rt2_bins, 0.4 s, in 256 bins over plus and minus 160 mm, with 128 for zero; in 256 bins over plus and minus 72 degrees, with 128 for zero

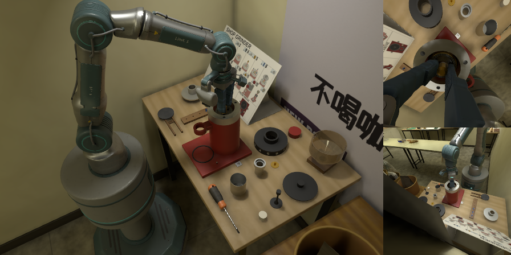R 496 -80 239, -3 -2 -100, -83 -56 3, 21. Base. Camera 206 -814 980, 15 67 -73, 94 -32 -10

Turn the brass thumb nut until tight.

0 128 135 128 128 129 38 219 128 128 128
